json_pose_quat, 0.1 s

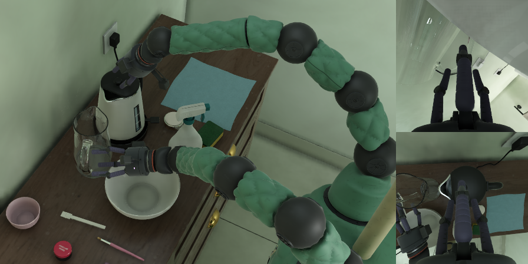R 773 -175 1075, 50 -7 -86, 41 -85 31, 45. L 730 51 941, 90 35 -26, -39 39 -84, 58. Camera 185 860 2338, 19 -59 -78, -90 -42 10
{"right": {"position": [0.773, -0.175, 1.075], "rotation": [0.104, 0.932, 0.249, 0.241], "gripper": 0.045}, "left": {"position": [0.730, 0.051, 0.941], "rotation": [0.575, -0.516, 0.602, -0.201], "gripper": 0.058}}

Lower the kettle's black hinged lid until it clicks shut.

{"right": {"position": [0.766, -0.174, 1.085], "rotation": [0.103, 0.933, 0.249, 0.239]}, "left": {"rotation": [0.575, -0.516, 0.602, -0.200]}}
